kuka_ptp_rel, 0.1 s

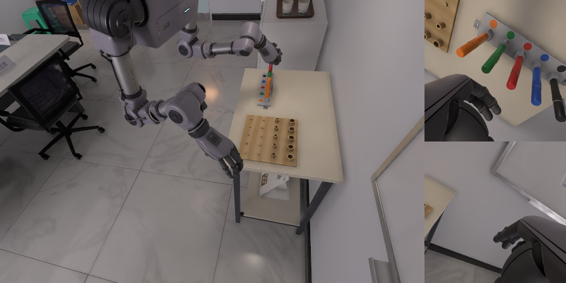R joints -11 4 136 2 -88 3, 380 -280 242, 0 0 -100, 100 0 0, 96, tips 15 -12 123, 26 105 124, 5 106 125, -16 106 122, -40 102 103. L joints -23 0 127 -32 -73 -87, 319 416 228, 28 92 -28, -44 38 81, 46, tips 15 -16 125, 23 -77 125, 5 -78 126, -11 -40 66, -27 -37 59. Torso joints 553. Base. Camera 606 -638 849, -37 52 -77, 87 48 -10

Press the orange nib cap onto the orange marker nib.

R: PTP_REL {A1 0.08, A2 0.18, A3 -0.04, A4 0.10, A5 -0.01, A6 0.11}
L: PTP_REL {A1 1.39, A2 0.58, A3 1.63, A4 4.08, A5 -2.68, A6 6.88}
L: GRIP(45.8)
